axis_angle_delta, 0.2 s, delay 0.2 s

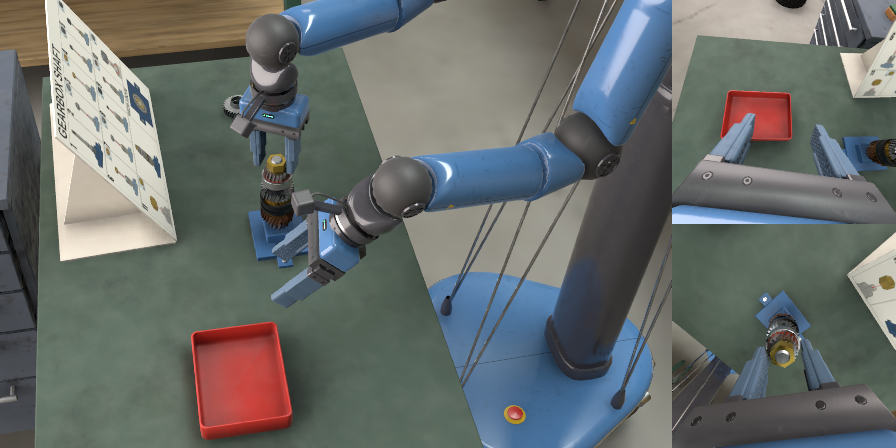R 585 59 173, 0 0 -100, 87 -49 0, 44. L 614 309 188, 66 -11 -74, -17 -99 0, 74. Base. Camera 740 1128 1155, -16 -67 -72, -98 21 3

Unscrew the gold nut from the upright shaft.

right position: 0.1 0.0 0.0; rotation: 0.15 0.05 0.99 0.1; gripper: 1.7
left position: 0.0 0.0 0.0
base: 0.0 0.0 0.0
